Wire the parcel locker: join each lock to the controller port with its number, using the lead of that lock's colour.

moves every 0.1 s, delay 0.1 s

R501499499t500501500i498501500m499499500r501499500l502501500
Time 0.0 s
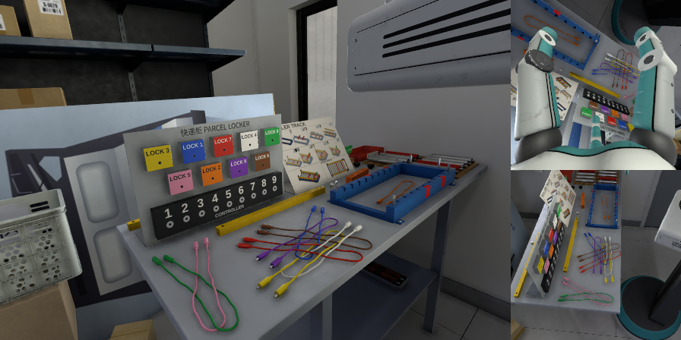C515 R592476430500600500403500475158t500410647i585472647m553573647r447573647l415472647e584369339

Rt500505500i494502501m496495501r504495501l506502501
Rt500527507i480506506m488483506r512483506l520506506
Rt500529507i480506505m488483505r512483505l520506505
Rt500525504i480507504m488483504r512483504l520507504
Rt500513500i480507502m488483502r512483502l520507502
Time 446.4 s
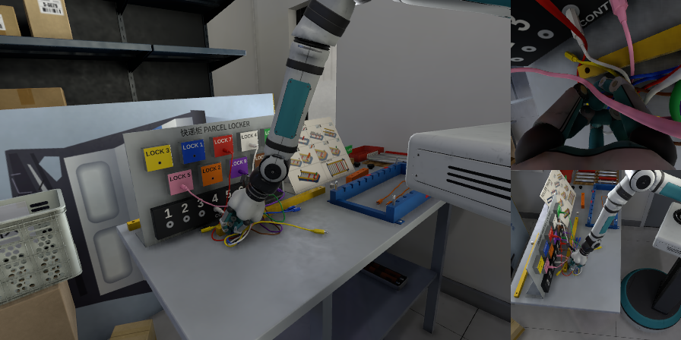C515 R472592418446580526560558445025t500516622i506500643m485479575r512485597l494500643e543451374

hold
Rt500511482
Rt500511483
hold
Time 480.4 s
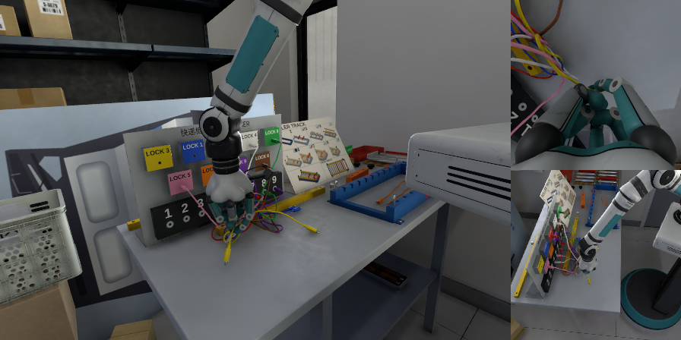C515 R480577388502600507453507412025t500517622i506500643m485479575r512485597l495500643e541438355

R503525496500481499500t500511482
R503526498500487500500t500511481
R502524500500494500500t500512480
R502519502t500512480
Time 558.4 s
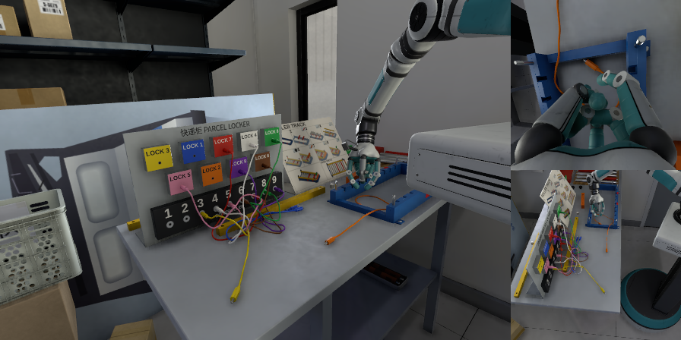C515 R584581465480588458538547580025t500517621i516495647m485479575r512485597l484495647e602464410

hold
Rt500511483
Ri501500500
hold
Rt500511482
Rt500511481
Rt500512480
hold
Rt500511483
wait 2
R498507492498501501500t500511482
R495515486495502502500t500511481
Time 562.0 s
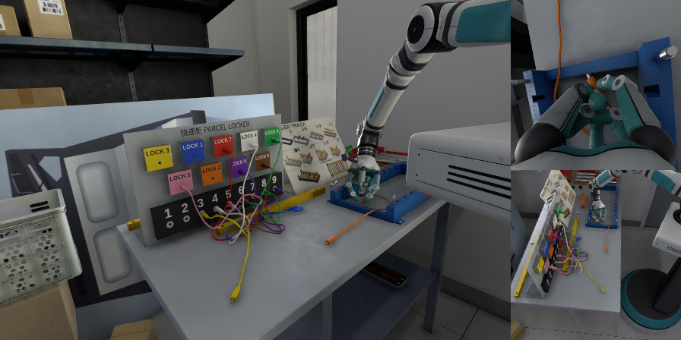C515 R581588457472583451541556572025t500516622i511500645m485479575r512485597l489497646e602470411

R489468486502512505500
R480477479500515506500
R474487476499517506500
R471496475499519506500
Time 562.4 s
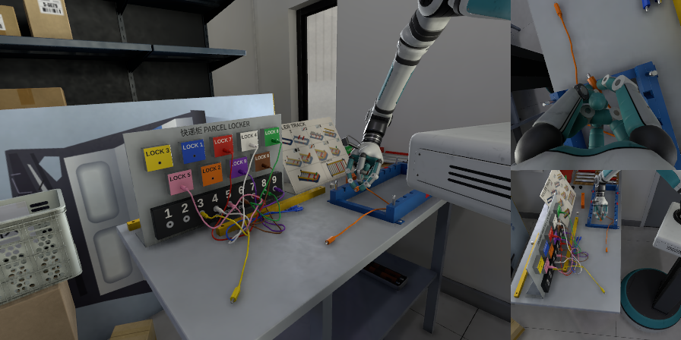C515 R575576450458581460550558564025t500517622i511501645m485479575r513485597l489497646e604453406

R470503474499520504500
R470507474498520502500
R470510476497520501500
R470513477497518500500
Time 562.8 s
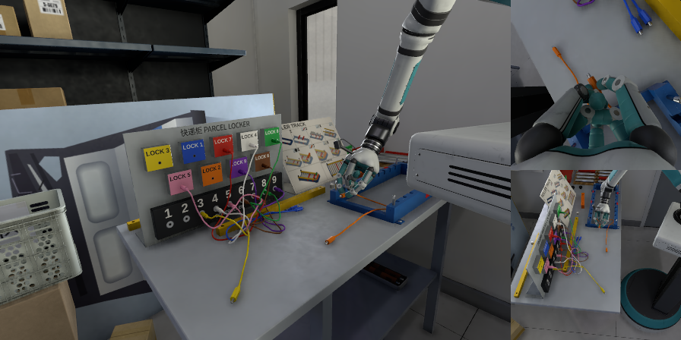C515 R561578439444578473564562545025t500517621i511501645m485479575r512485597l489497646e601444401

R471516478497515498500
R472518478497513496500
R473520479498510496500
R475520481498506497500
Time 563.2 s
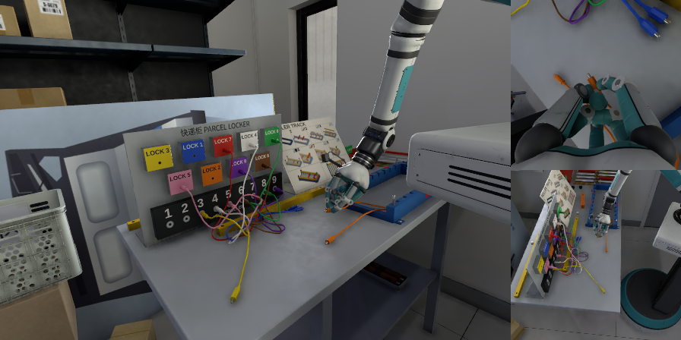C515 R546587428442580483576560525025t500516623i511501645m485479575r513485597l489497646e591444399

R481519486499503498500
R487516490
R494508494500500500500
hold
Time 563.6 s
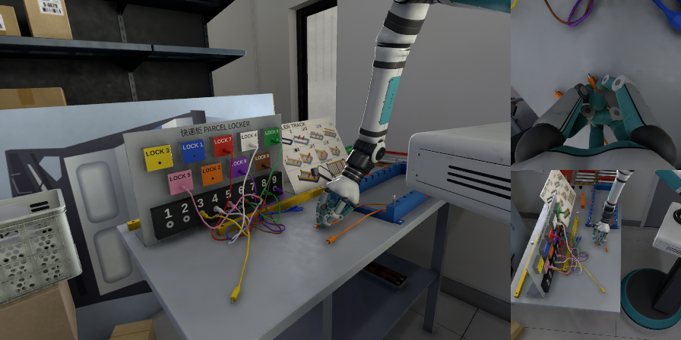C515 R540594424444581484578559522025t500517622i511501645m485479575r513485597l489496646e585448400

hold
Ri508497500l493498500
Rt500511481l492497500
Rt500512479i508497500l492497500
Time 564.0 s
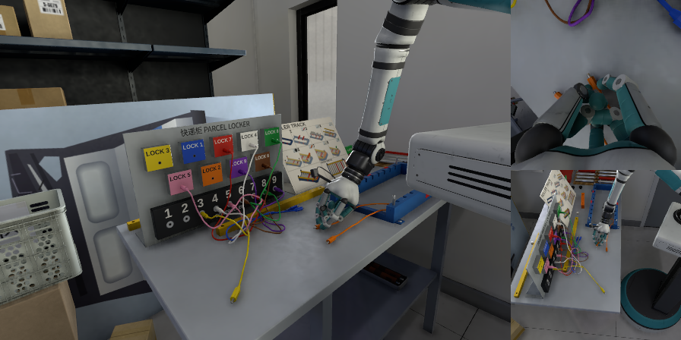C515 R540594423444581483578559523025t500516623i513500644m485479575r513485597l487496645e585448400

Rt500512480i507497500l495499501
Rt500511483i501498501l501500501
Ri498498502l503501501
Ri496499502
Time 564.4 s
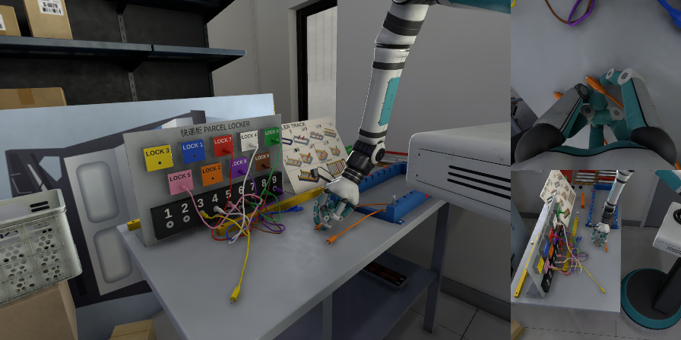C515 R540594423444581483578559523025t500517622i519496646m485479575r513485597l482494647e585448400

Rt500511482
Rt500511481i497500500
Rt500512479l501500500
hold
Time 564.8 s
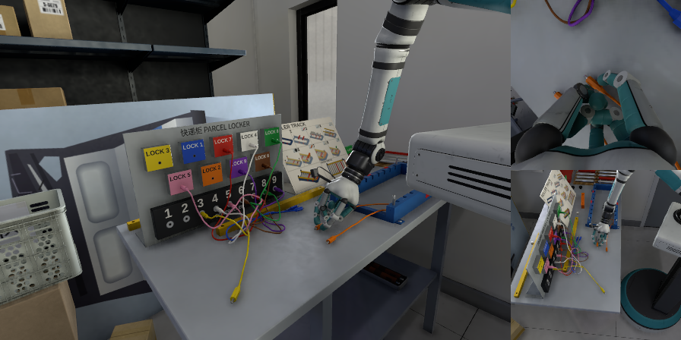C515 R540594423444581483578559523025t500516622i516495647m485479575r512485597l484495647e585448400

Rt500511483
hold
R501499499500499501500
R500499500498493504500t500511482
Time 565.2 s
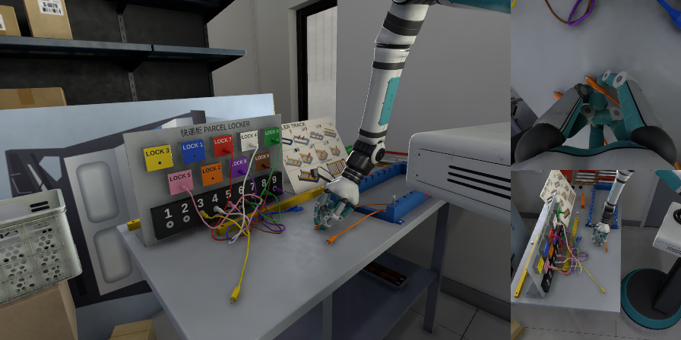C515 R540594423444581483578559523025t500517622i515495646m485479575r513485597l484495647e585448400

R500499502497487507500t500511481
R500500502496484509500t500512479
R500500501495483509500
R500500501496482509500t500511483
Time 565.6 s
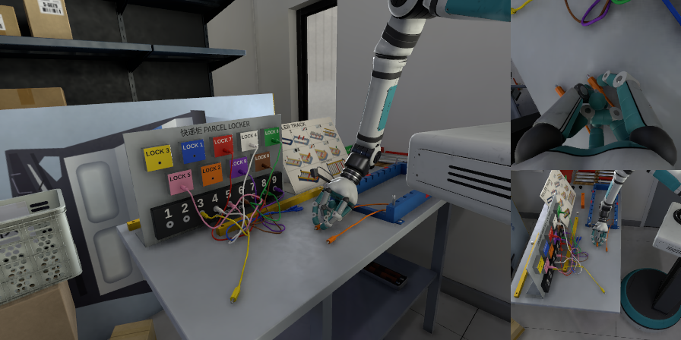C515 R540594424440572465563569535025t500517621i515495646m485479575r513485597l484495647e587456405

R500500501496483509500
R500501500497489505500
R500502500t500511482
R500501499500500501500t500511481
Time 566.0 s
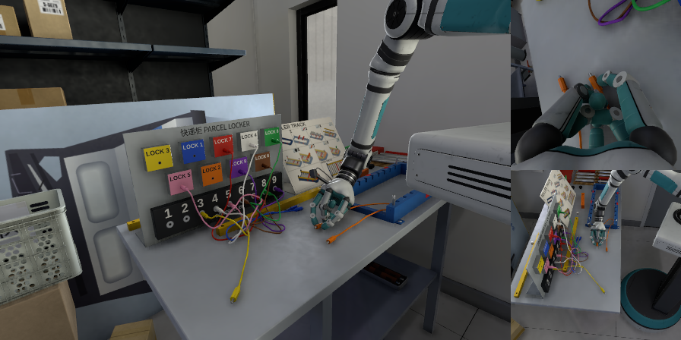C515 R539595424442566452551575542025t500516622i515495646m485479575r513485597l484495647e587463407

Rt500512480
hold
Rt500511483
R501500500i492502499l507502499
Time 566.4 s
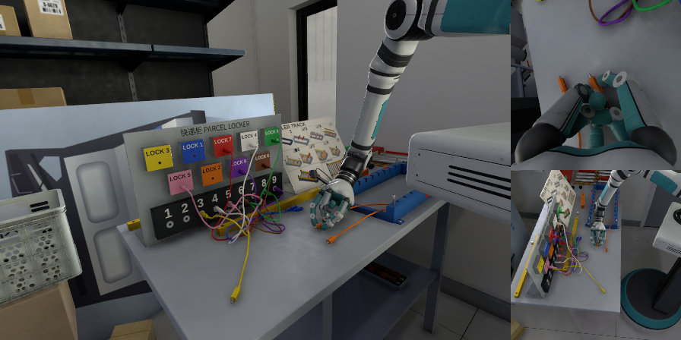C515 R539595424442565452551576541025t500517621i515495646m485479575r513485597l484495647e587464407

Ri487504494l514505494
Rt500511482i486504493l514505493
Rt500511481i484505489l517505489
Rt500511479
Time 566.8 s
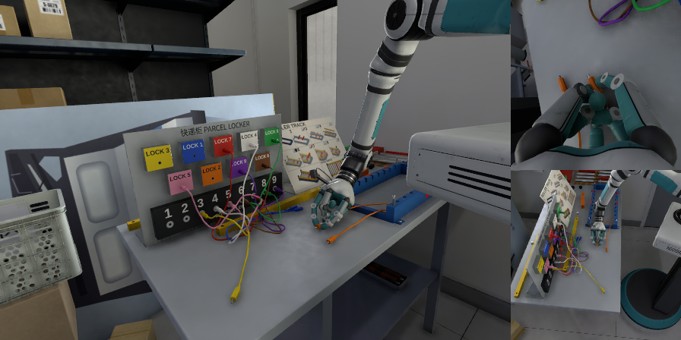C515 R539595424442565452551576541025t500516621i512496646m485479575r513485597l488497646e587464407

Rt500512480i484505490
Rt500511482l516503490
Rt500511483i485503491
hold
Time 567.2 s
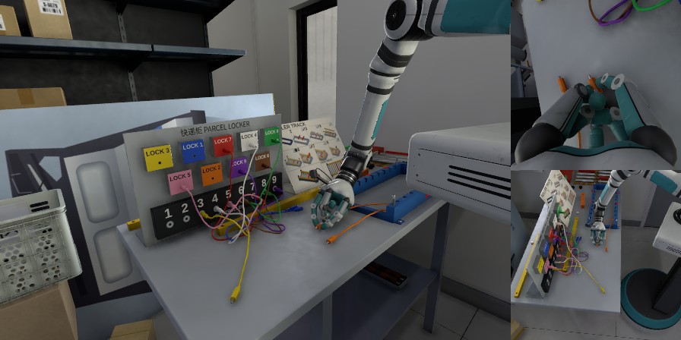C515 R539595424442565452551576541025t500517620i512497646m485479575r513485597l488498646e587464407

hold
hold
hold
hold
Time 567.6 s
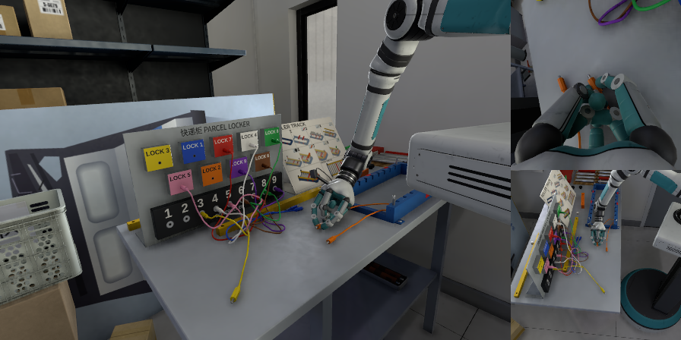C515 R539595424442565452551576541025t500516621i511497646m485479575r512485597l488498646e587464407

R499488498
R496475496500501499500
R490463493501505493500
R485457489501509487500
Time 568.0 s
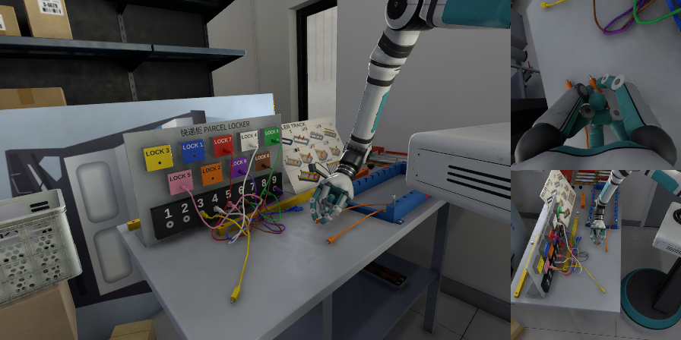C515 R538588423442567453553574541025t500517621i512499645m485479575r513485597l488499646e587459406

R479456485503514483500
R475459482504519481500
R472463481505522482500
R471467481507524484500
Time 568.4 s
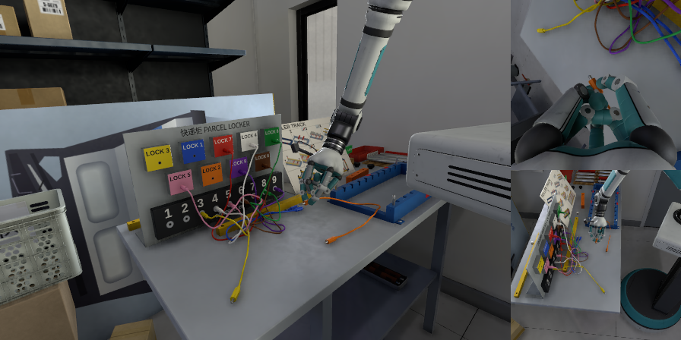C515 R528570416453583471579555528025t500517621i512499645m485479575r513485597l489499646e580434389

R469472481508526488500
R467477481509527491500
R466482482509527495500
R465485483509527499500
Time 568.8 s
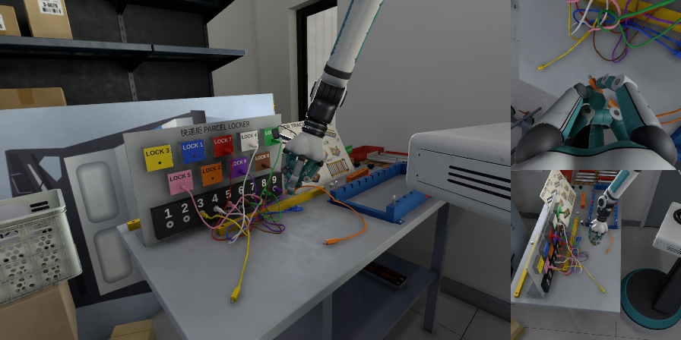C515 R514559409462592500592538500025t500516622i512499645m485479575r513485597l489499646e575418366

R467489485508525503500
R469492487508523505500
R473495490506520505500
R476497493504515506500
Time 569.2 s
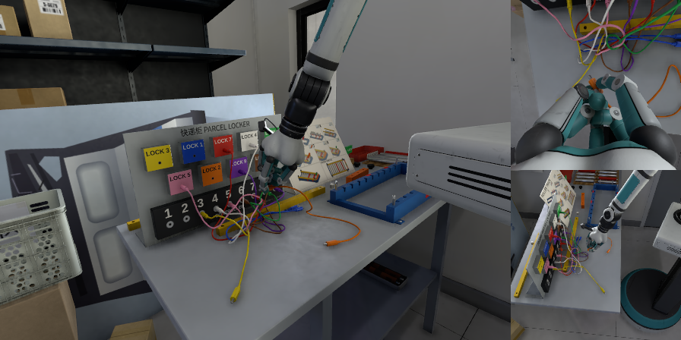C515 R499555403462589525585544471025t500517621i512499645m485479575r513485597l489499646e569414354

R479498496504512507500
R481499497504511507500
R478499498504512508500
R469503502504517511500
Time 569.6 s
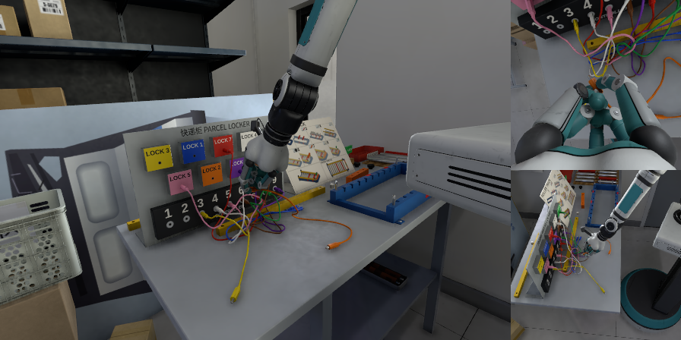C515 R490555401460584537573554458025t500516622i512499645m485479575r513485597l489499646e564416350

R461508506505520514500
R460514511505518514500
R464518516504513512500
R469522521502507507500
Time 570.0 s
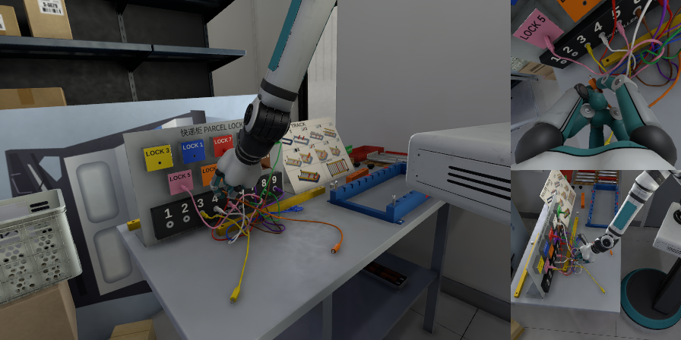C515 R470560406456572554546570445025t500517621i512499645m485479575r513485597l489499646e547428350

R473526525
R476528526
R477528523
R475525512
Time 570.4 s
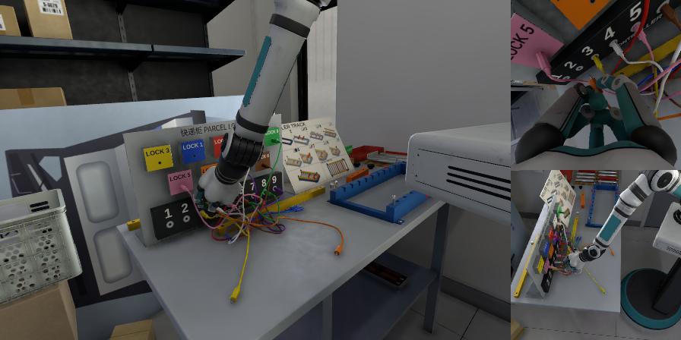C515 R458573416456571556543571444025t500517621i512499645m485479575r513485597l489499646e537444357

R475522500
R480518493
R487514492
R495507495
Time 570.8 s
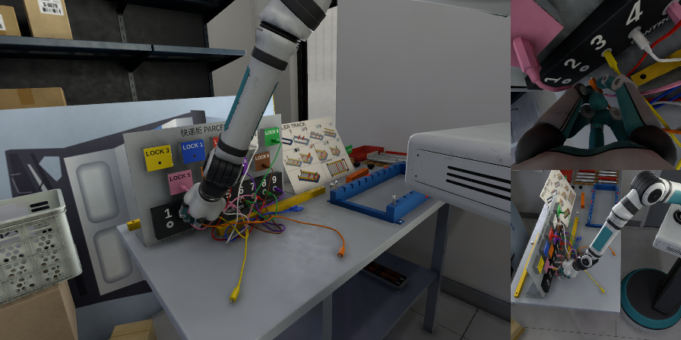C515 R449581415456571556544571444025t500517621i512499645m485479575r513485597l489499646e532452357

R500502498
hold
hold
hold
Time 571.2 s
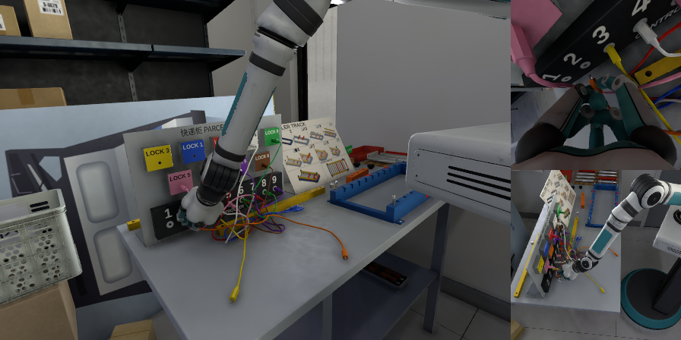C515 R448582414456571555543571444025t500517621i512499646m485479575r513485597l489498645e531455356

hold
hold
hold
hold
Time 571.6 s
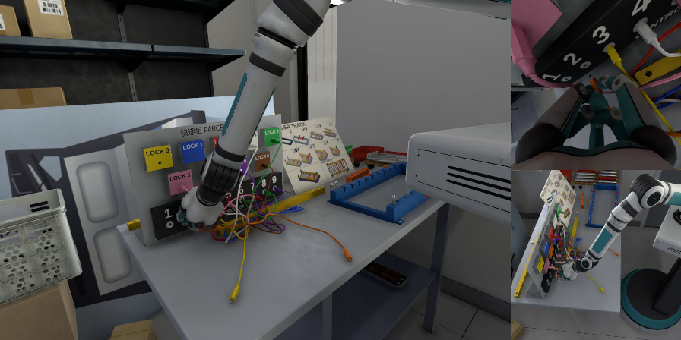C515 R448582414456571555544571444025t500516622i512499646m485479575r513485597l489498645e531455356

hold
hold
hold
hold
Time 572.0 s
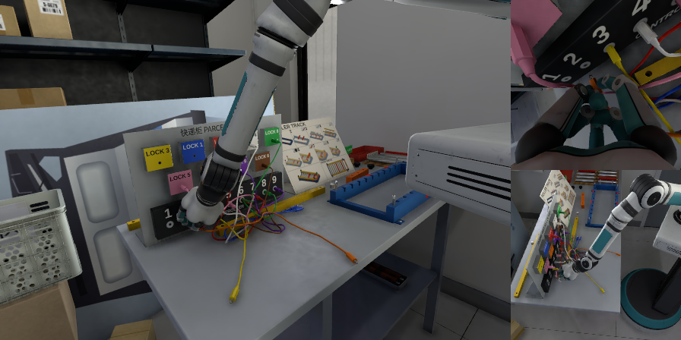C515 R448582414456571555544571444025t500517621i512499646m485479575r513485597l489498645e531455356

hold
hold
R498499503
R495500506499500499500
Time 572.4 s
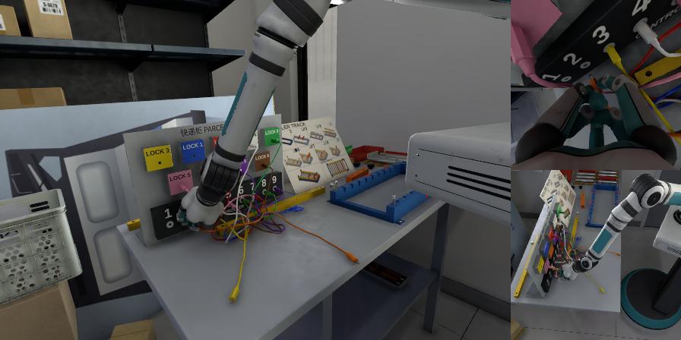C515 R448582414456571555544571444025t500516622i512499646m485479575r513485597l489498645e531455356

R495500507498500499500
R495500507498500499500
R496500506
R497500505
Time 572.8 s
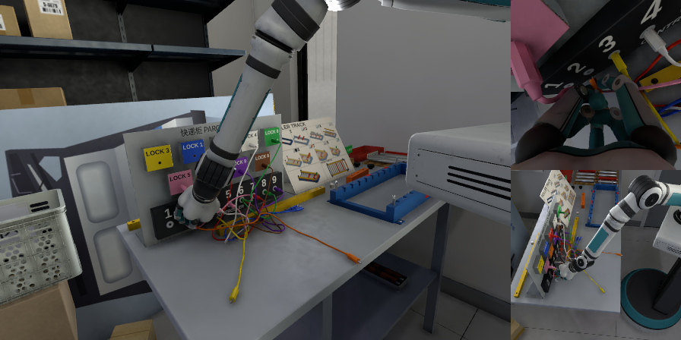C515 R445582418457572554544569443025t500517621i512500646m485479575r513485597l490497645e531457358

R498500504
R499500504
R499500504
hold
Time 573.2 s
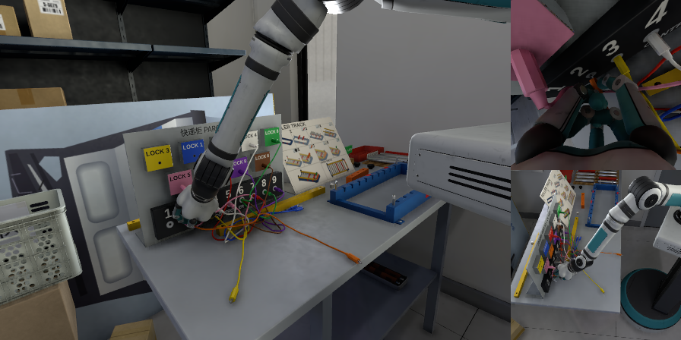C515 R444582418457572554544570443025t500517621i512500645m485479575r513485597l490498645e531458358

hold
hold
R501500504
R501500506
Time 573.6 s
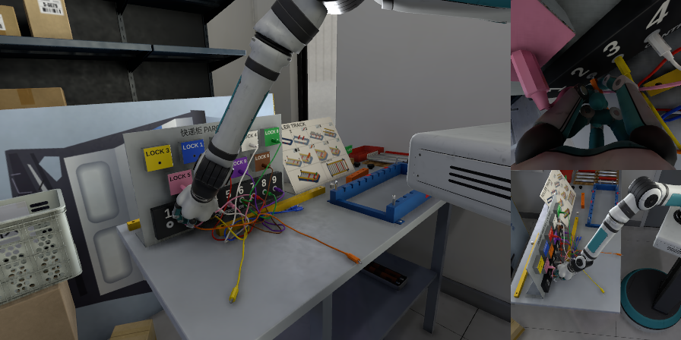C515 R444582418456572554544570443025t500517621i512501645m485479575r513485597l490498645e530458358

R501499506
hold
R498499504
R497499502t500513481
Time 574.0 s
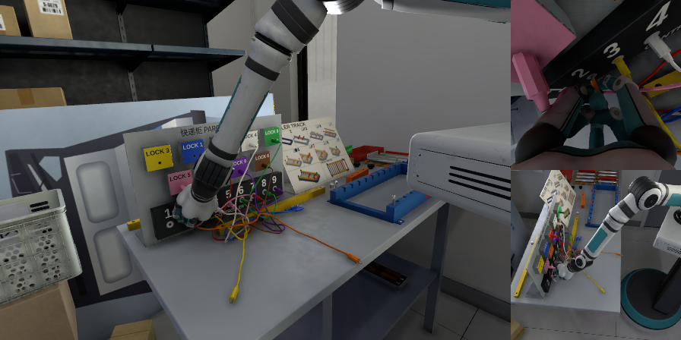C515 R444582419456571555544570444025t500517621i512502645m485479575r513485597l490499645e531458359

R497500503
R498501504
R499500506
R500499508
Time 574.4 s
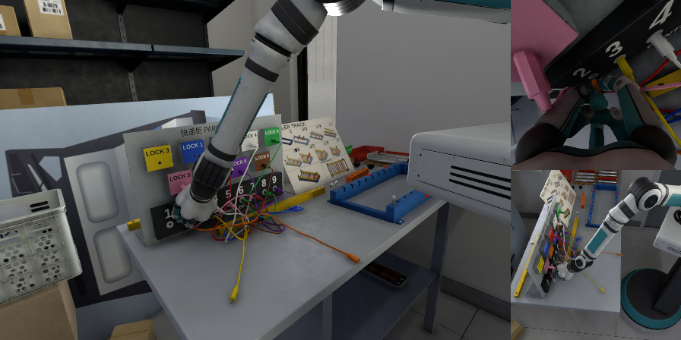C515 R443582419456571555543570444025t500517622i513503645m485479575r513486597l491499644e530459358

R500501508
R500503507
R501503507498500497500
hold
